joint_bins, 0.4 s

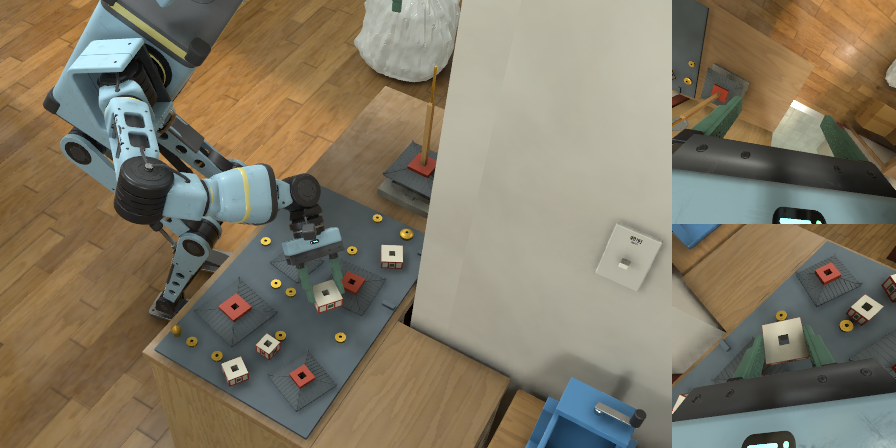R joints 139 62 -123 107 -136 79 107, 585 -479 837, 46 -57 -68, -78 -63 0, 51. L joints 150 22 -84 64 108 -115 48, 566 162 1131, 0 0 -100, 0 100 0, 110. Torso joints 316. Base. Camera 854 -1401 2143, -17 64 -75, 96 29 2

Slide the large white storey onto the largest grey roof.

147 101 147 144 155 151 121 98 128 128 128 128 128 128 128 255 128 128 128 128
